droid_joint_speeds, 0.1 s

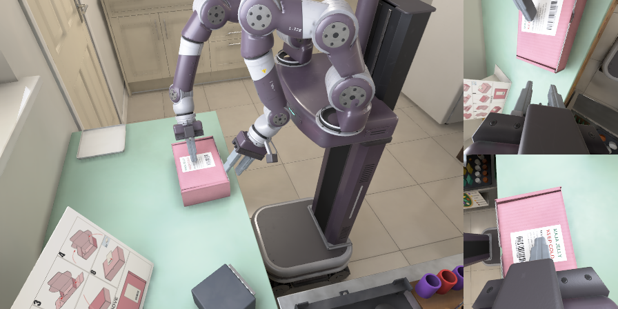R joints -11 56 16 88 66 34 -144, 466 4 96, -3 52 -86, 100 7 1, 0. L joints -18 24 42 133 15 -53 -81, 352 141 152, 58 2 -82, -82 -5 -58, 34. Torso joints 762. Base. Camera 469 799 833, -12 -72 -68, -98 20 -3

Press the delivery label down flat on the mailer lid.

[0.02, 0.07, 0.00, -0.07, 0.00, 0.00, -0.02, 1.00, 1.38, -0.18, -0.33, 0.15, -1.01, 0.77, -0.55, 0.56, 0.000, 0.000, 0.000, 0.00]
